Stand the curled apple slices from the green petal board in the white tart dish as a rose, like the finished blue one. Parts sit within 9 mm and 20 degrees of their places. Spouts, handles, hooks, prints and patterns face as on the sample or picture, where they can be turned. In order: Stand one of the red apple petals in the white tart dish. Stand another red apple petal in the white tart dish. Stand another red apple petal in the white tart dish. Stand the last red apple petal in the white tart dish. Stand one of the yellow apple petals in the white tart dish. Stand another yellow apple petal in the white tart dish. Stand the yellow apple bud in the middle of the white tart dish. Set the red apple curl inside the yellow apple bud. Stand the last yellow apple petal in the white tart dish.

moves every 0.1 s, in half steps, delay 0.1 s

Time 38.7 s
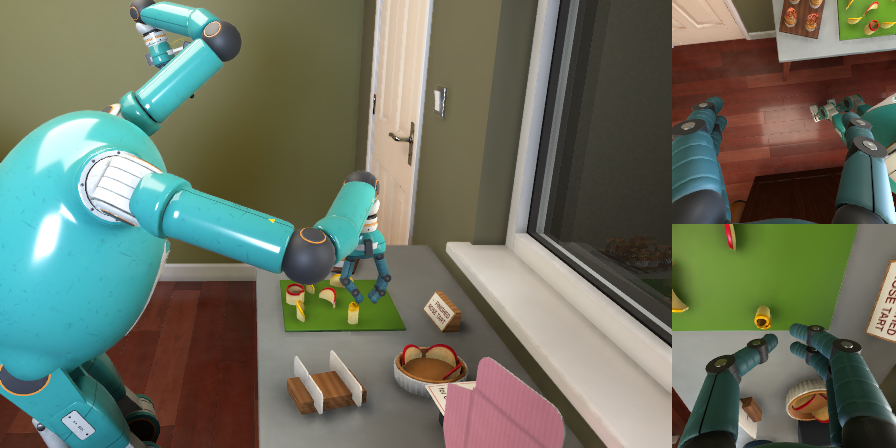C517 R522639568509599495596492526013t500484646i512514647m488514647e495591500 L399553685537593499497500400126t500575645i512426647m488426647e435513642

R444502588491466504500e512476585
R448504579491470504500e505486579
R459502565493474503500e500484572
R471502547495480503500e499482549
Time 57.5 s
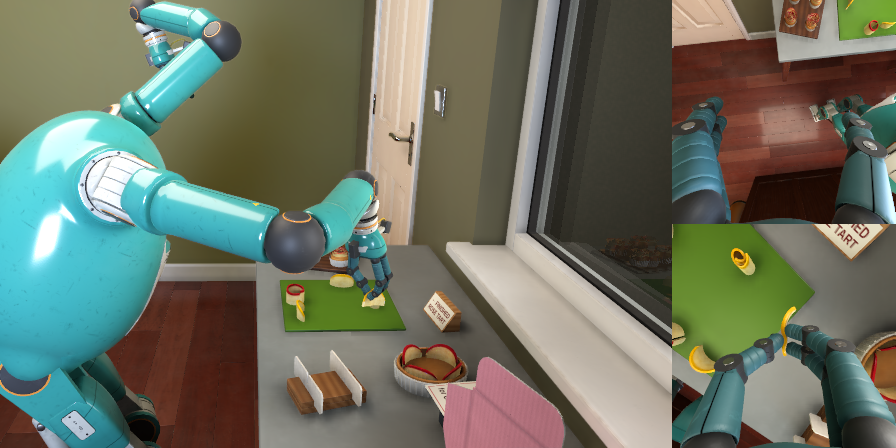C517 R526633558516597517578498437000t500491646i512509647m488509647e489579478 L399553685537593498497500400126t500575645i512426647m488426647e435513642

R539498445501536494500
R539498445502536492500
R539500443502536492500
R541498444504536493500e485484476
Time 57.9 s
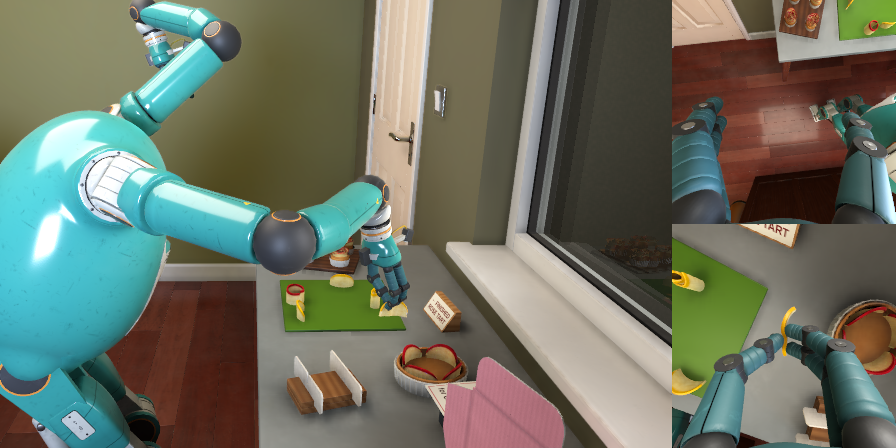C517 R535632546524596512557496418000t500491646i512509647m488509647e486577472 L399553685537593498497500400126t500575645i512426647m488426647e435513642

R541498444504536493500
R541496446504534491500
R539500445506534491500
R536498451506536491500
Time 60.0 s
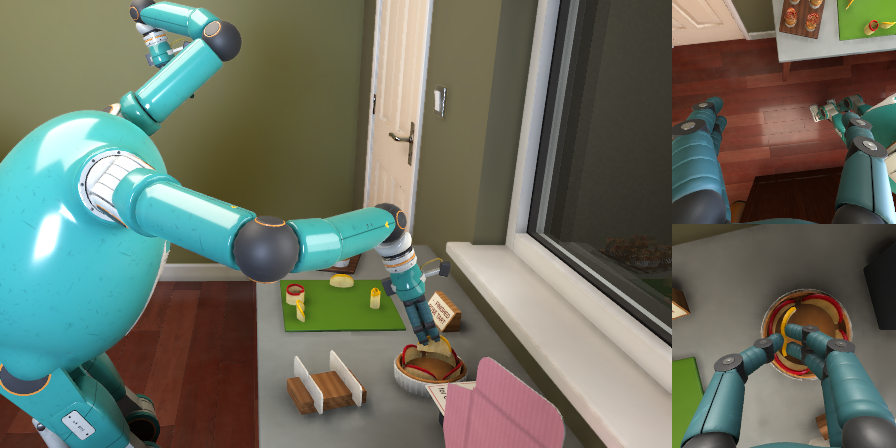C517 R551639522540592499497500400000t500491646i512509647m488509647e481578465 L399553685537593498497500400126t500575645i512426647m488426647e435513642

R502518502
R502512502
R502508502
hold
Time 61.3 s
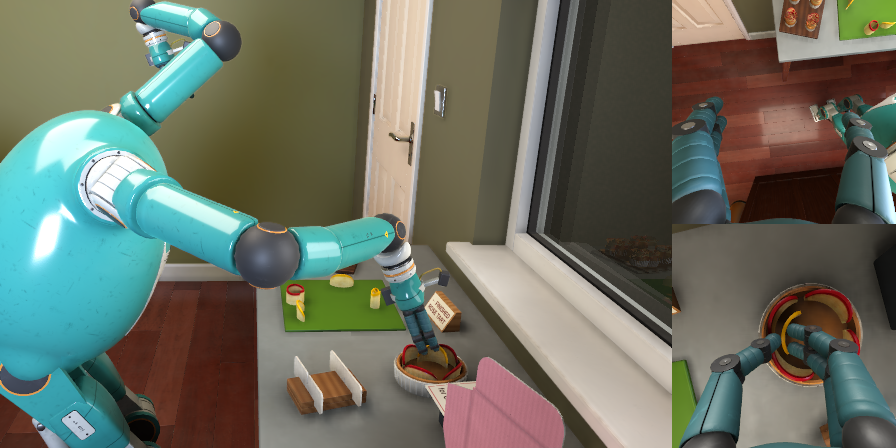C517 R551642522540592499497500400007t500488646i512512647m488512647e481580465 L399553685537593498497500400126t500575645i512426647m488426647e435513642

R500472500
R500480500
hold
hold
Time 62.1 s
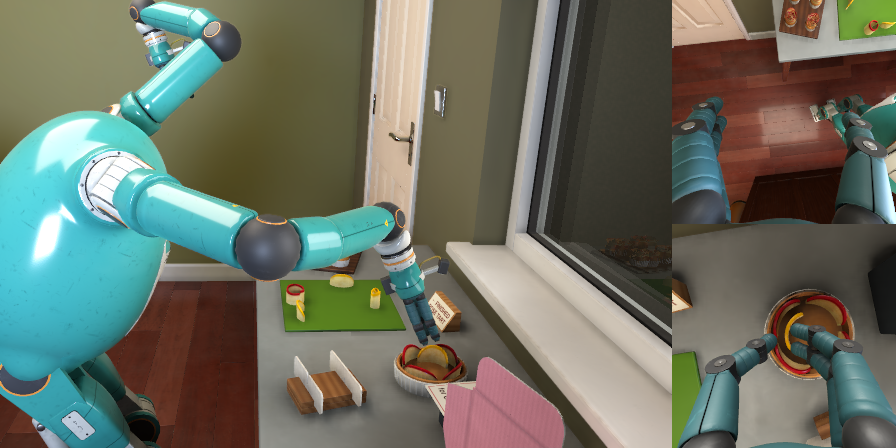C517 R550638524540592499505497400015t500483646i512516647m488515647e481577465 L399553685537593499497500400126t500575645i512426647m488426647e435513642

R483502539484466500500
R482500543484466500500
R480502545483468502500
R480500545483468502500
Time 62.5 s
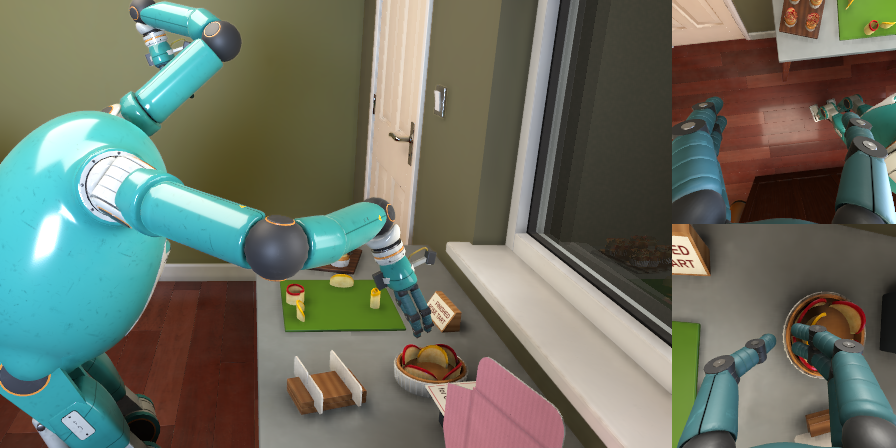C517 R546638532540591497530484406016t500482646i512516647m488516647e484578469 L399553685537593499497500400126t500575645i512426647m488426647e435513642

R480500545483466502500
R480502545484466500500e516498528
R480502545484468500500
R480500545483468502500
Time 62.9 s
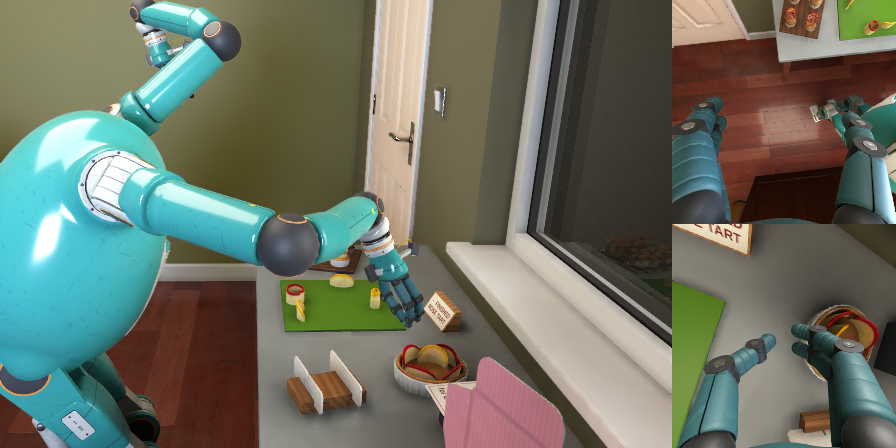C517 R542638542540591496552473419016t500482646i512516647m488516647e488579475 L399553685537593499497500400126t500575645i512426647m488426647e435513642

R480502545483466502500
R480500545485466503500
R478502544485468503500
R480502545483468502500
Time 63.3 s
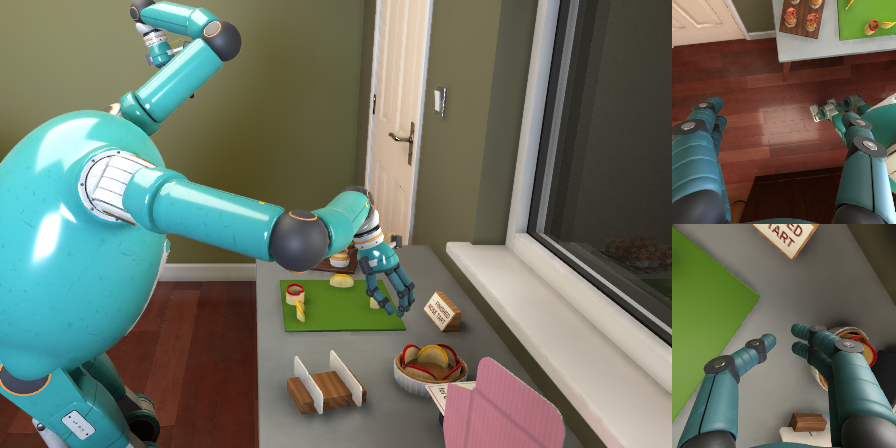C517 R537639552540592495571466439016t500482646i512516647m488516647e491580483 L399553685537593499497500400126t500575645i512426647m488426647e435513642

R480500545483466502500
R480500545483468502500
R480502545483468502500
R480502545485468503500e513494542
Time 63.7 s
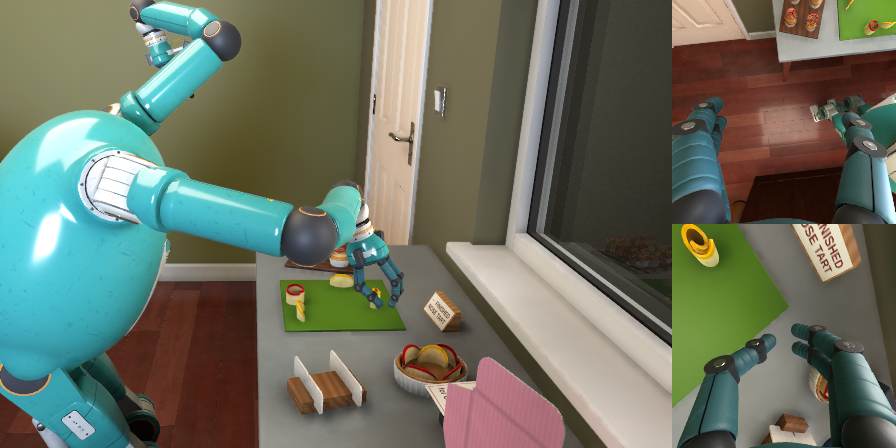C517 R533639562540592493585461464016t500482646i512516647m488516647e495581491 L399553685537593499497500400126t500575645i512426647m488426647e435513642

R480500545485468503500
R480500545483466502500
R480500545483466504500
R480502545485468505500
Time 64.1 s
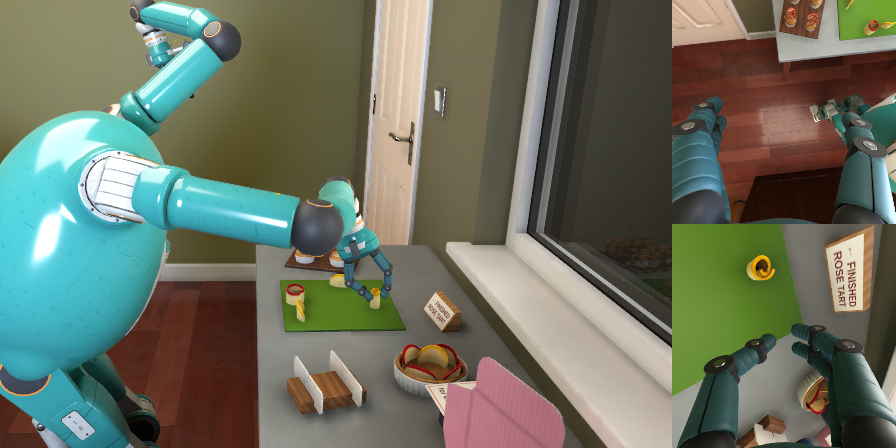C517 R528639572540591492591460491016t500482646i512516647m488516647e497580501 L399553685537593499497500400126t500575645i512426647m488426647e435513642

R479502547485468503500
R478500544485466503500
R480500545483466504500
R480502545483468504500
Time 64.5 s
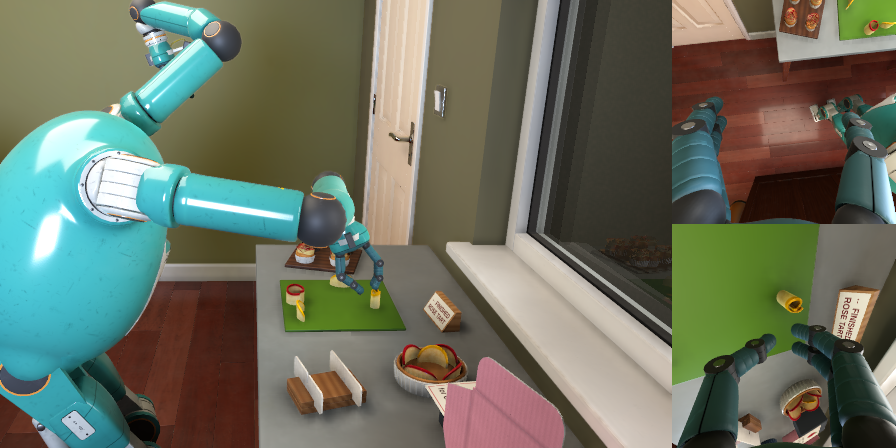C517 R523639582539592491591463520016t500482646i512516647m488516647e498580511 L399553685537593499497500400126t500575645i512426647m488426647e435513642

R480500545485468503500
R480500545485466503500e500488547
R480500545485466505500e497486549
R478502544485468505500
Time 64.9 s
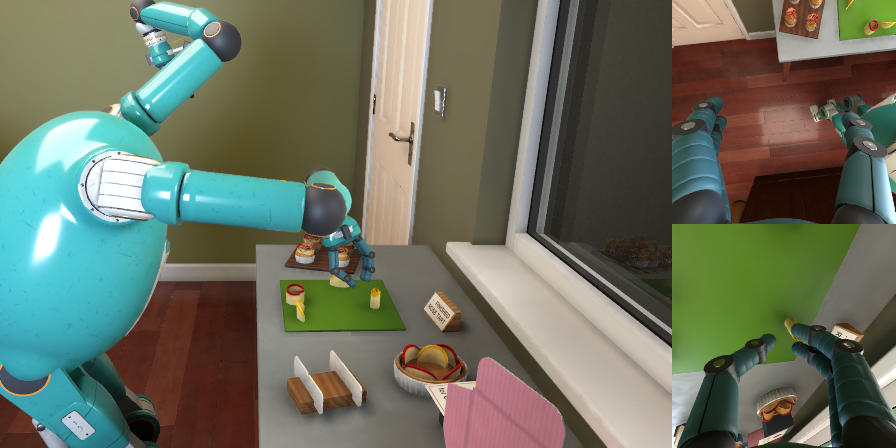C517 R519639591539592490583470546016t500482646i512516647m488516647e499578522 L399553685537593499497500400126t500575645i512426647m488426647e435513642

R480502545485468505500
R480502545483466504500
R480500545483466504500
R480500545485468505500
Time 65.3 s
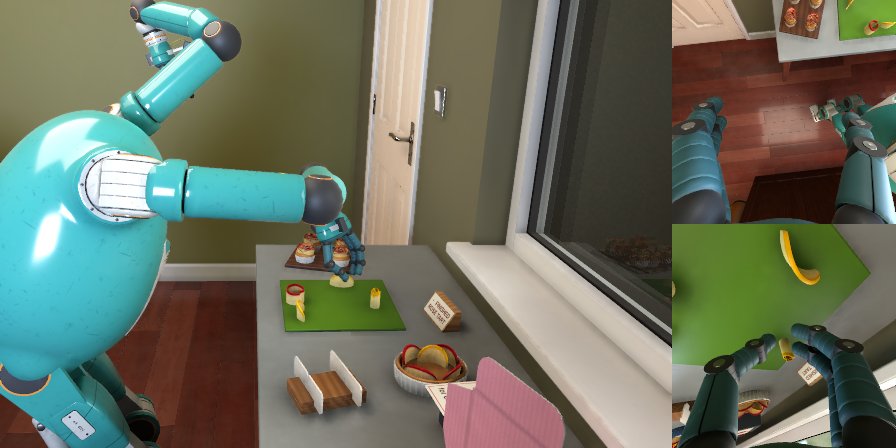C517 R514640601538592488569480569016t500482646i512516647m488516647e497577533 L399553685537593499497500400126t500575645i512426647m488426647e435513642

R480500545485468505500
R480500545485466505500
R481500539485466505500
R484502533485468505500
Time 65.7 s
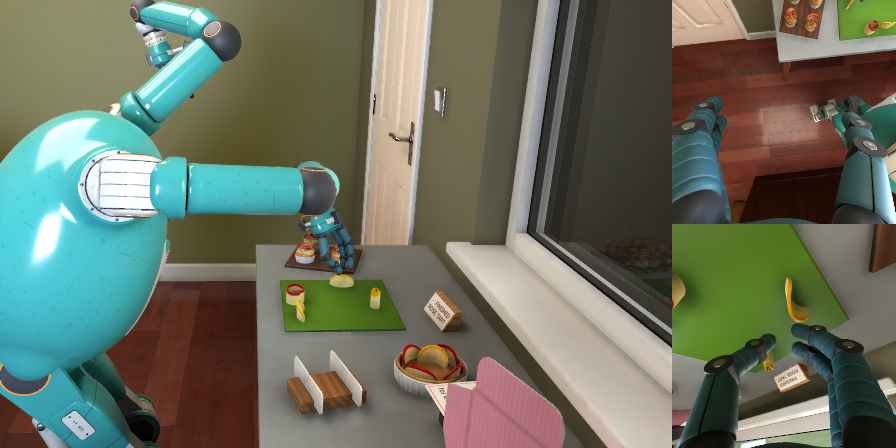C517 R510640611538592487550492586016t500482646i512516647m488516647e494576544 L399553685537593499497500400126t500575645i512426647m488426647e435513642

R489500522489474504500
R493500513493482503500
R497500505496492501500
R500500502
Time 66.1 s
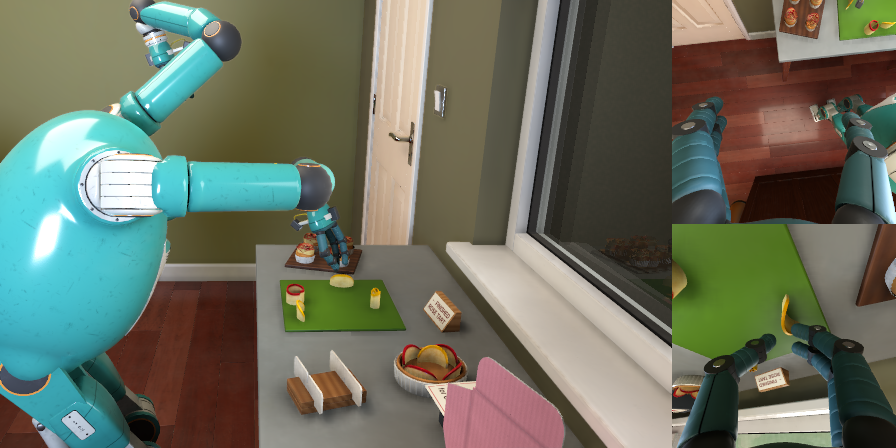C517 R508640615538591486534500594016t500482646i512516647m488516647e492575549 L399553685537593499497500400126t500575645i512426647m488426647e435513642

R502500500500500500500
hold
R500502500
R500508500500498500500
R500514498
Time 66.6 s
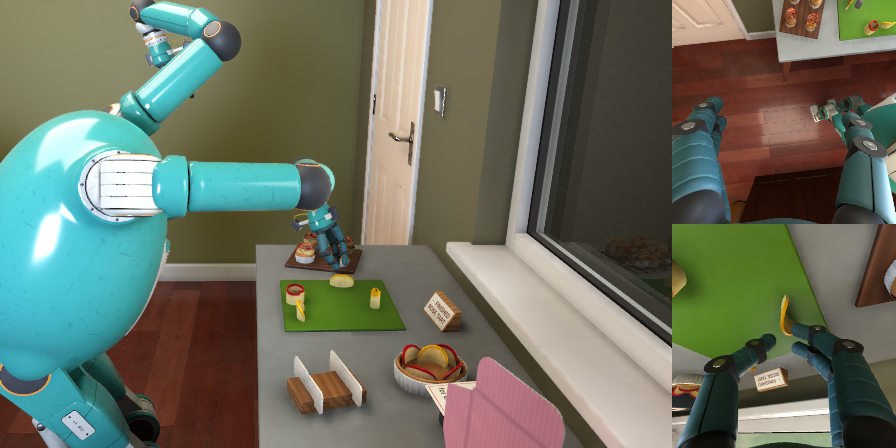C517 R508640616538591486534500594016t500482646i512516647m488516647e492576550 L399553685537593498497500400126t500575645i512426647m488426647e435513642

R500518498498498500500
R500520500e497504503
R500520500500500500500e499504504
R500518500
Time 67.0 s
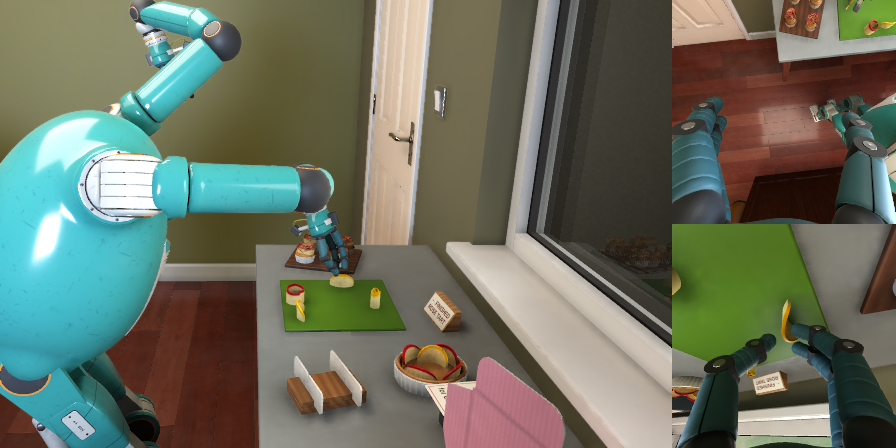C517 R508644615538591486533501595016t500482646i512516647m488516647e491577550 L399553685537593498497500400126t500575645i512426647m488426647e435513642

R500514500
R500508502
hold
R500502500
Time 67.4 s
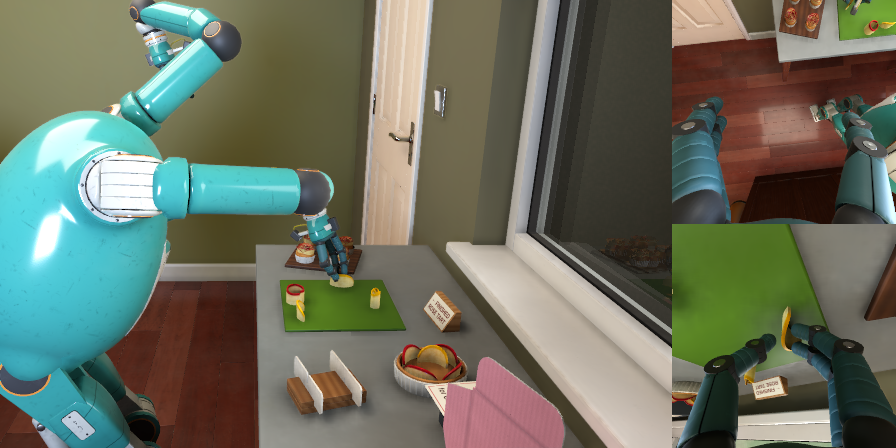C517 R508647615538591486533501594016t500482646i512516647m488516647e491578550 L399553685537593499497500400126t500575645i512426647m488426647e435513642

hold
hold
Rt500507500i500494500m500494500
hold
Rt500507500i500494500
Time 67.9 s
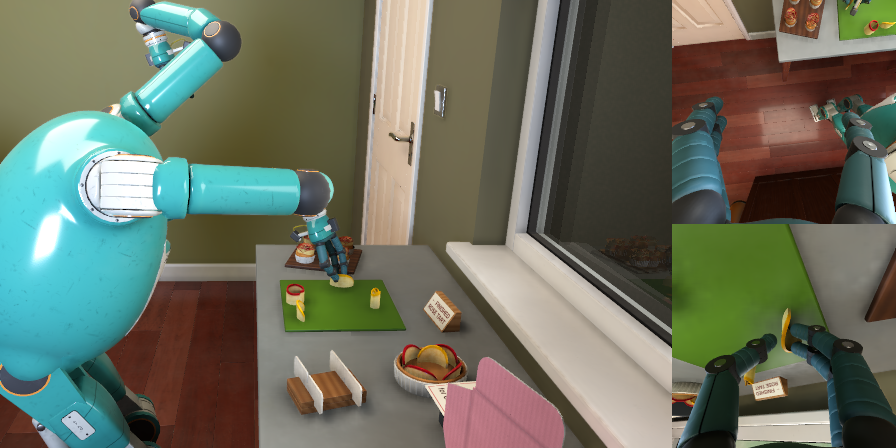C517 R508647615538591486533501595012t500485646i512514647m488514647e491579550 L399553685537593498497500400126t500575645i512426647m488426647e435513642

Rt500507499i500494499m500494499
Rt500506499i500494499m500494499
Rt500501500i500494500m500494500
Rt500501499i500499500m500500499
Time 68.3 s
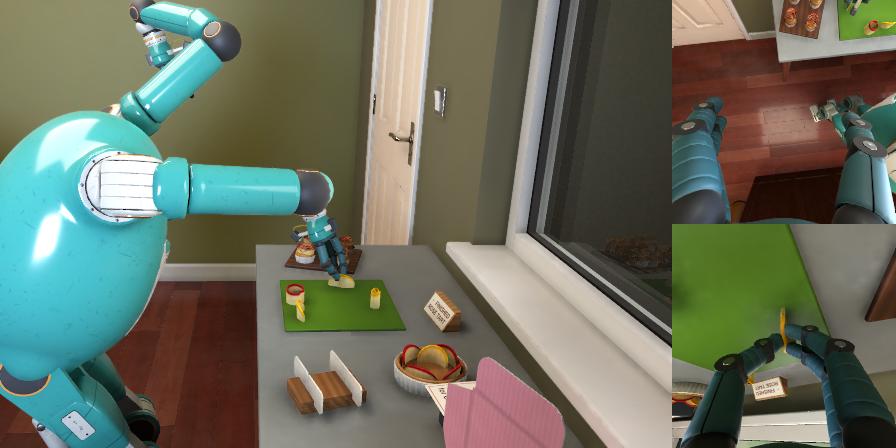C517 R508647615538591486533501595000t500492646i512508647m488509647e491579550 L399553685537593498497500400126t500575645i512426647m488426647e435513642

Ri500501499m500501499
hold
hold
hold
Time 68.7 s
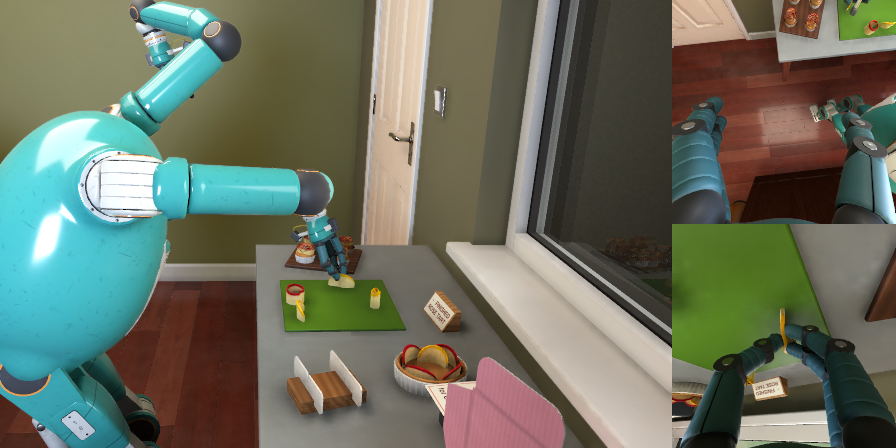C517 R508647615538591486533501595001t500491646i512509646m488510646e491579550 L399553685537593498497500400126t500575645i512426647m488426647e435513642

Ri500499500m500499500
hold
R500494500
R500486500
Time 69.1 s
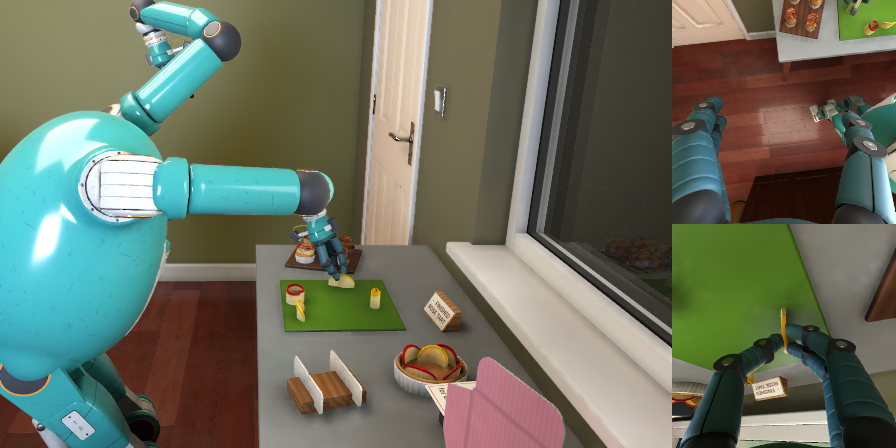C517 R508647615538591486533501595001t500491645i512509647m488510647e491579550 L399553685537593498497500400126t500575645i512426647m488426647e435513642

R500470498
R501454494
R508452481500498502500
R517464461500494502500
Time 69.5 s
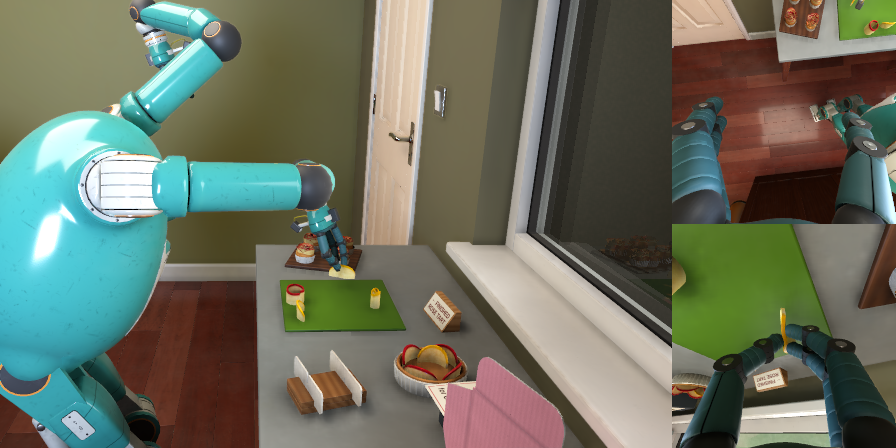C517 R508639614538591486532501595001t500491645i512509647m488510647e492575549 L399553685537593498497500400126t500575645i512426647m488426647e435513642

R526478436500490502500
R535490416500486502500e527482406
R542496403500484502500e523482388
R543498397500484502500e515486385
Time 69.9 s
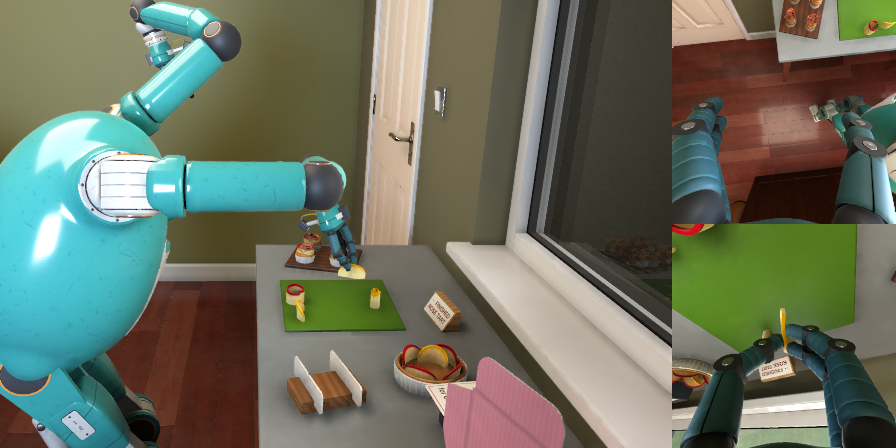C517 R515635599538592490524501597001t500491645i512509647m488510647e497571534 L399553685537593498497500400126t500575645i512426647m488426647e435513642

R543498397500482502500e506488380
R544498395500482502500e497488383
R543496397500484500500e488484387
R541498397500484500500e479486391
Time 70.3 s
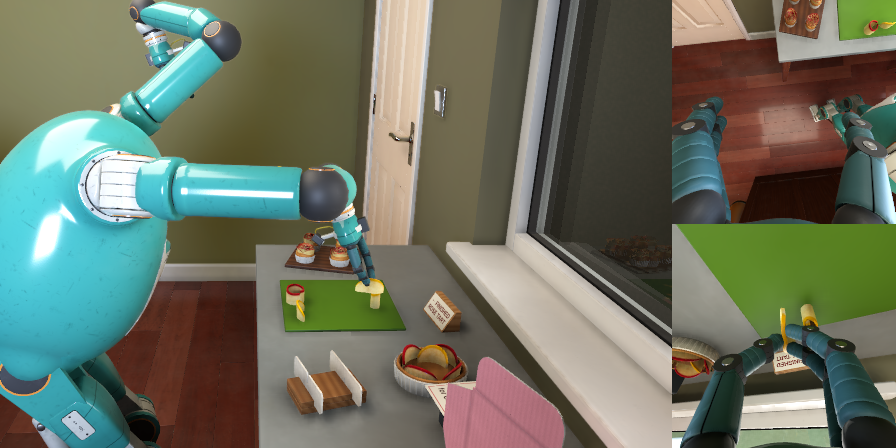C517 R525634576538592495510501599001t500491645i512509647m488510647e499568509 L399553685537593498497500400126t500575645i512426647m488426647e435513642

R543496397500484500500e471482393
R544498395500484500500
R544500395500482500500
R544496395500482500500
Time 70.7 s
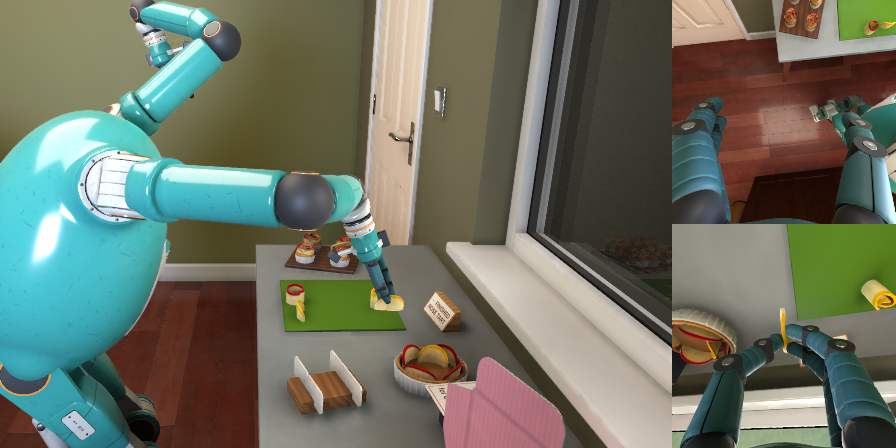C517 R534634554538592501498500600001t500491645i512509647m488510647e493565485 L399553685537593498497500400126t500575645i512426647m488426647e435513642

R543496397500482500500
R543496397498484498500
R544498395498484498500
R544498395500482498500
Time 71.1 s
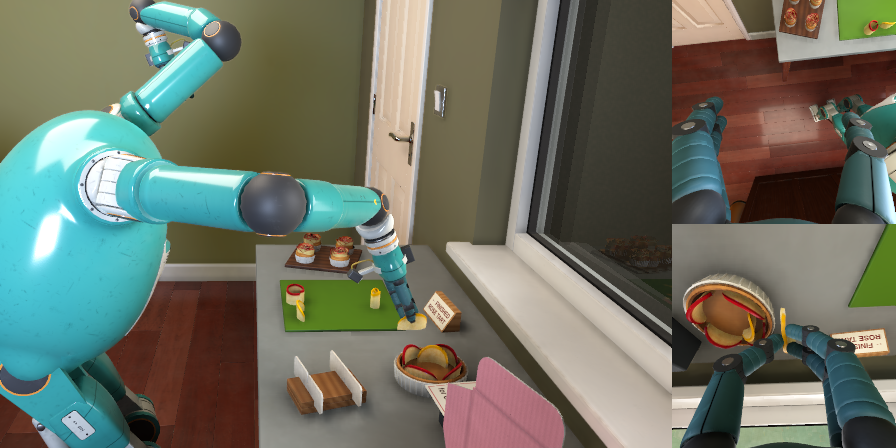C517 R544633531539592506485500599001t500491645i512509647m488510647e483561468 L399553685537593498497500400126t500575645i512426647m488426647e435513642

R541496400500482498500
R536496412500484498500
R527498432498488498500e479488483
R518500455
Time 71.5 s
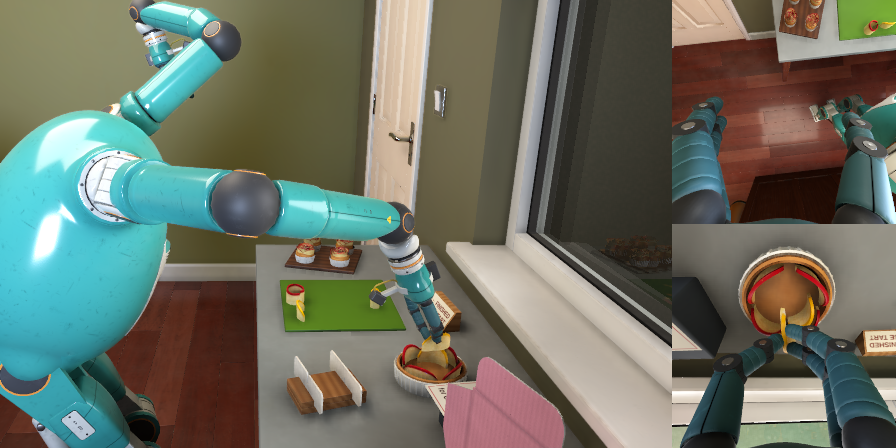C517 R552633510539591511473500596001t500491645i512509647m488510647e474559459 L399553685537593498497500400126t500575645i512426647m488426647e435513642

R511500478500496500500
R504500491
hold
hold
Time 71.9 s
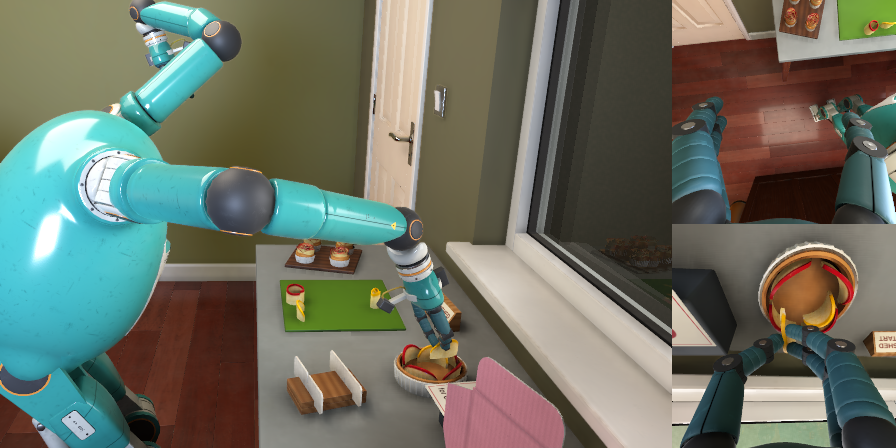C517 R554633506539591512470500595001t500491645i512509647m488510647e472558458 L399553685537593498497500400126t500575645i512426647m488426647e435513642

hold
R498510502500492500500
R498518502500484500500
R498524500500488500500
R500526500
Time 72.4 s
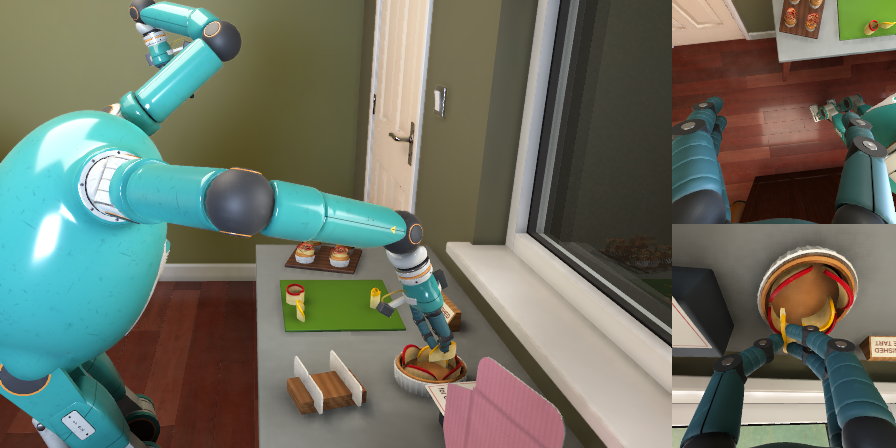C517 R554635506538591514465500594001t500491645i512509647m488510647e472559457 L399553685537593498497500400126t500575645i512426647m488426647e435513642

R500526500
R500526500
R500524500
R502520498
